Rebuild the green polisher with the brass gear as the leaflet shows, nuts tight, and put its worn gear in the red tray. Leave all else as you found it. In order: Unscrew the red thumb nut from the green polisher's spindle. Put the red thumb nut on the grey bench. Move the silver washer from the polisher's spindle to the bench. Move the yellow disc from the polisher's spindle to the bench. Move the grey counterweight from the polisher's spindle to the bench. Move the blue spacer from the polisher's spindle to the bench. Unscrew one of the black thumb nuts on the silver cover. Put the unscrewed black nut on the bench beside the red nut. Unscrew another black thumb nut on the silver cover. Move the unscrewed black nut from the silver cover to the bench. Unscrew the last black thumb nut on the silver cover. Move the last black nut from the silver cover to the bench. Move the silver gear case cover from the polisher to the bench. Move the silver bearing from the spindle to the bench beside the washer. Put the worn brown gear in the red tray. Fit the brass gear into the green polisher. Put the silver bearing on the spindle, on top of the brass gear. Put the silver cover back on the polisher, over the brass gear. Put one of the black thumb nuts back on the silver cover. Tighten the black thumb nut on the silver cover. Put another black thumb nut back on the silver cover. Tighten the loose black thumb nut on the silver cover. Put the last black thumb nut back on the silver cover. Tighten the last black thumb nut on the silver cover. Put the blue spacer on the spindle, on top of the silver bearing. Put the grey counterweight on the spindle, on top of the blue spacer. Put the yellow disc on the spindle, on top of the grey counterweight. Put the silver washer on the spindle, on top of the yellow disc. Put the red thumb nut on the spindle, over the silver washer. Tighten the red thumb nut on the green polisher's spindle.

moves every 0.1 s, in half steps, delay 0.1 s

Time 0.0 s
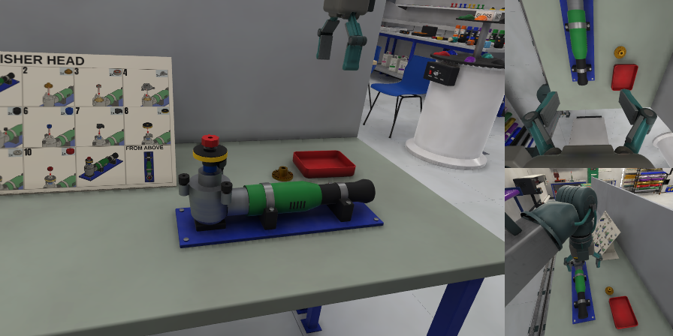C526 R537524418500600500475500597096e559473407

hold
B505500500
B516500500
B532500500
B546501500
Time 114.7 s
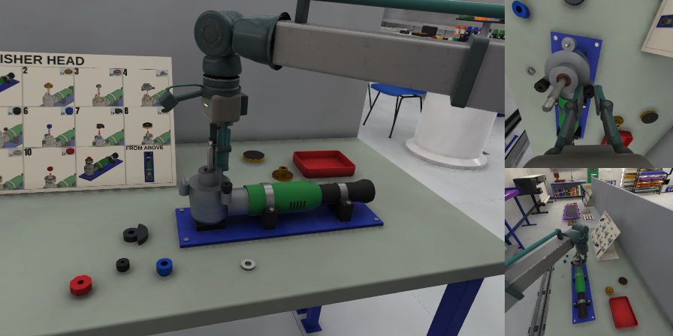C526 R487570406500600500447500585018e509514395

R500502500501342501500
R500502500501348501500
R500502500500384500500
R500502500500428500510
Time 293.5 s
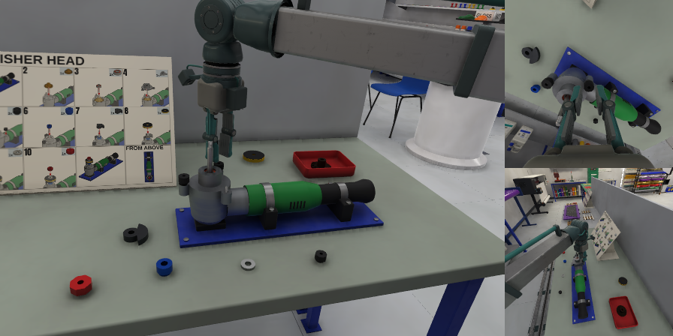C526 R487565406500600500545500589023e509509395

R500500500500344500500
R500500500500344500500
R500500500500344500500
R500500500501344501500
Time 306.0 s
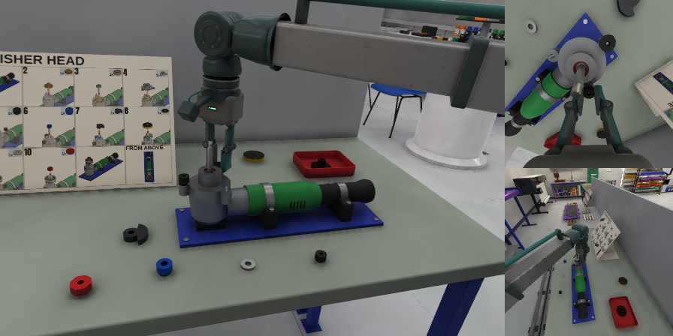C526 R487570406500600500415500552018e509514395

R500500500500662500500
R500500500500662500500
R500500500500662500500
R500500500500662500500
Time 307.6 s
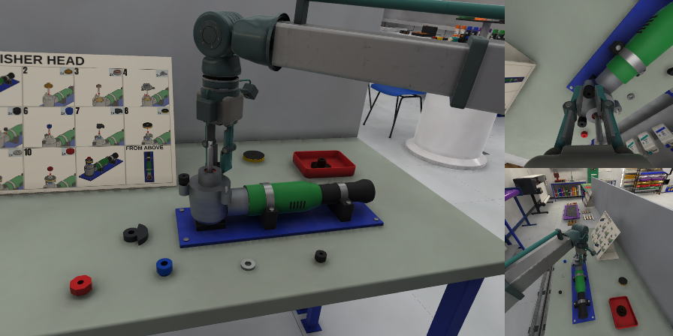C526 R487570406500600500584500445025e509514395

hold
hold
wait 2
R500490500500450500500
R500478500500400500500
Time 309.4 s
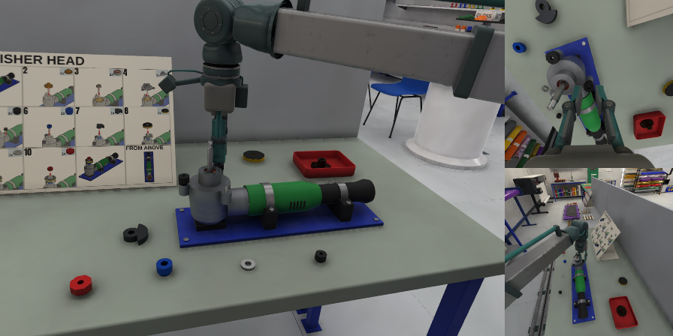C526 R487565406500600500490500599023e509509395

R500516500500374500500
R500530500500398500500
R500534500500426500500
R500526500500448500500
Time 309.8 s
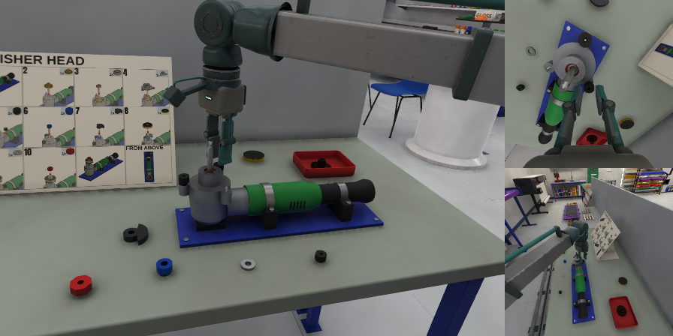C526 R487567406500600500427500568023e509511395

R500516500500470500500
R500506500500486500477
hold
hold
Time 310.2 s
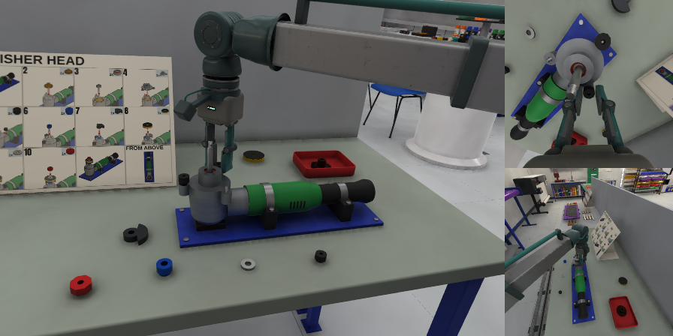C526 R487570406500600500413500550023e509514395

hold
hold
hold
R500500500500508500500
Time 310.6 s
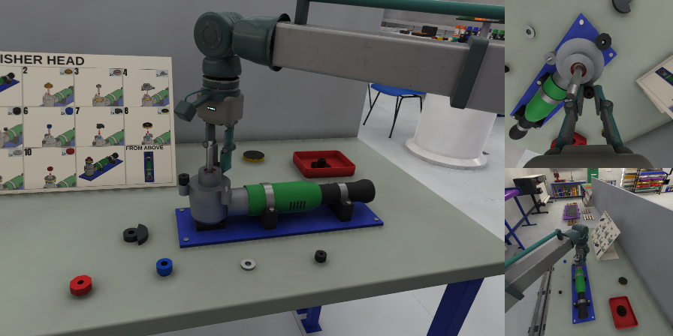C526 R487571406500600500413500549018e509514395

R500500500500548500500
R500500500500594500500
R500500500500632500500
R500500500500650500500
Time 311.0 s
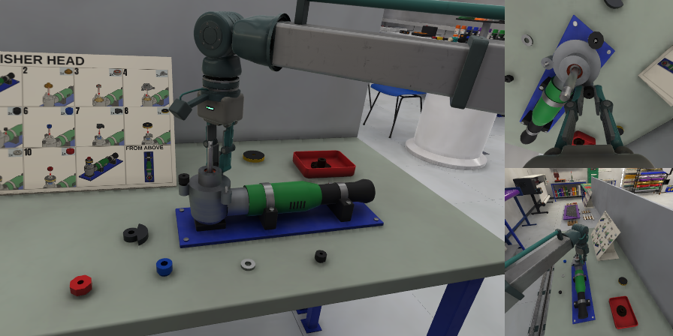C526 R487571406500600500425500566017e509514395

R500500500500656500500
R500500500500658500500
R500500500500658500500
R500500500500658500500
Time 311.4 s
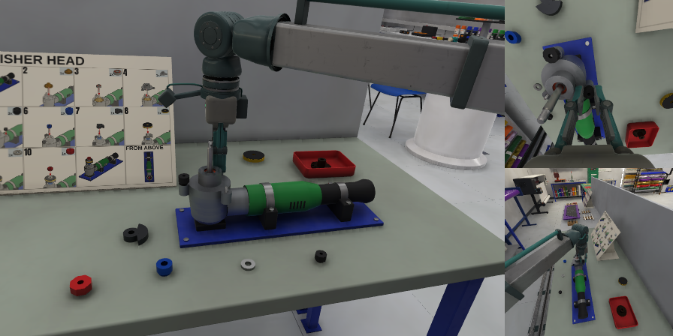C526 R487571406500600500508500600017e509514395

R500500500500658500500
R500500500500660500500
R500500500500660500500
R500500500500660500500
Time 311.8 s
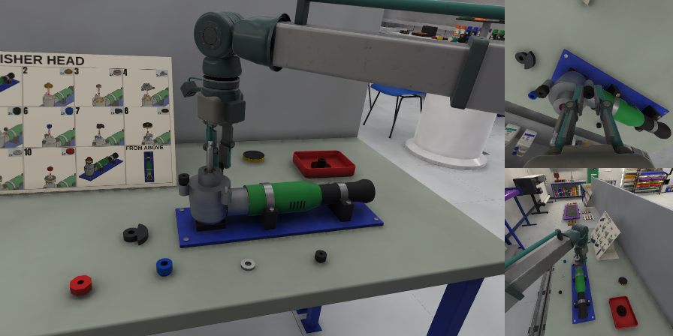C526 R487571406500600500574500567017e509514395

R500500500500658500500
R500500500500656500500
R500500500500642500500
R500500500500624500500
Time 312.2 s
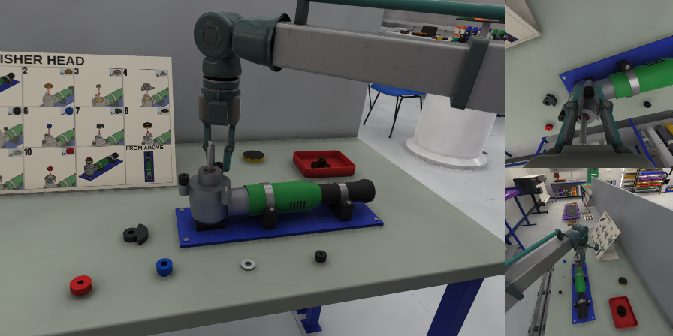C526 R487571406500600500599500487017e509514395

R500500500500598500500
R500500500500574500500
R500500500500548500500
hold
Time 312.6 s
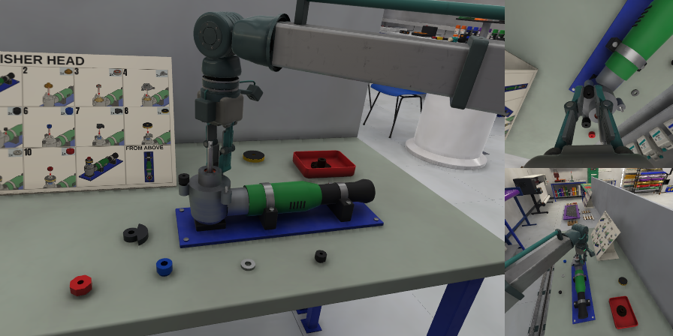C526 R487571406500600500573500432017e509514395

hold
hold
hold
hold
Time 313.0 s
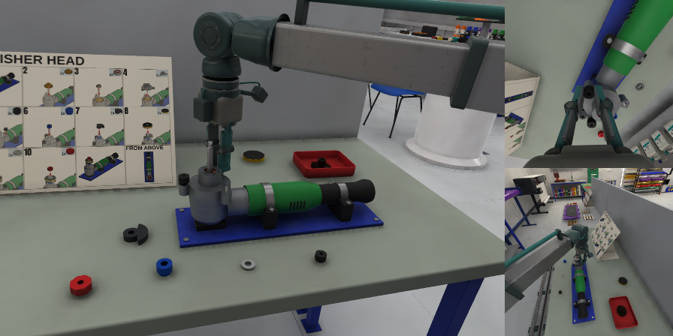C526 R487571406500600500568500427018e509514395

R500500500500502500510
R500500500500502500505
hold
hold
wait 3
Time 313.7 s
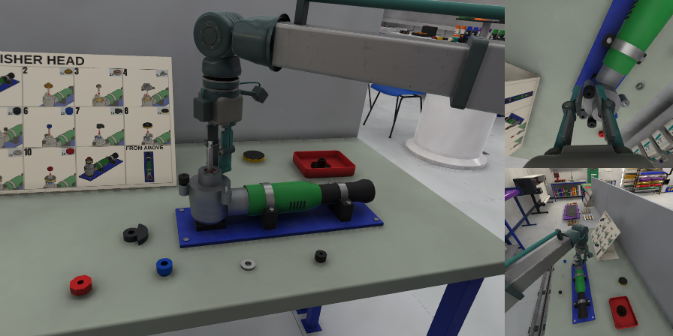C526 R487571406500600500568500426023e509514395

hold
R500478500
R500452500
R500422500
R501402499
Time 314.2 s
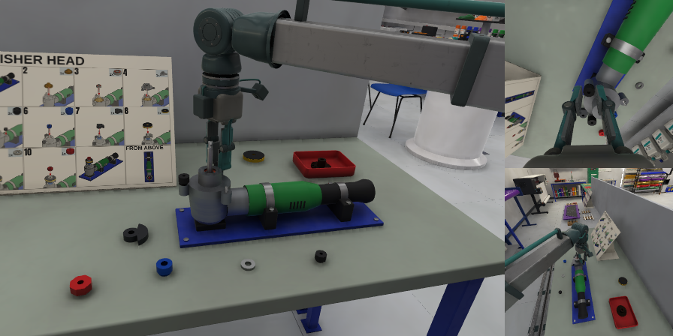C526 R487568406500600500567500426023e509512395

R506392497500492500500
R513392490500480500500
R536420477500442500500
R559452460500406500500
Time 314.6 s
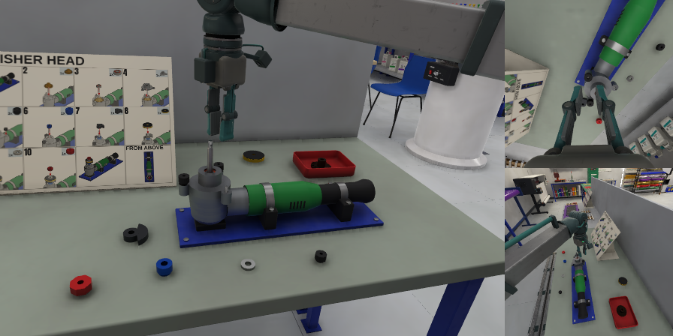C526 R487552406500600500570500429023e510498394

R579480446500376500500
R587494441500362500500
R590500441500356500500
R590500441500356500500
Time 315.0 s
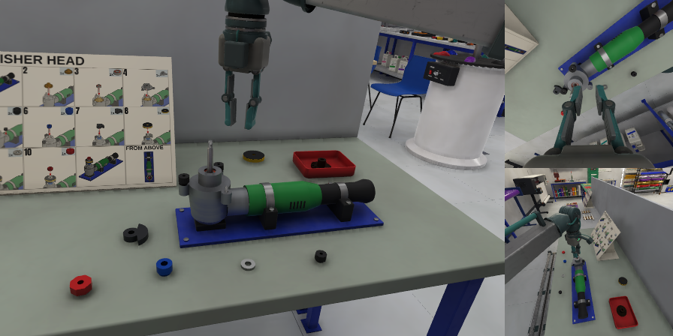C526 R498546398500600500598500478023e520492387

R587500441500354500500
R587500441500354500500
R589506439501354499500
R589516439501356499507
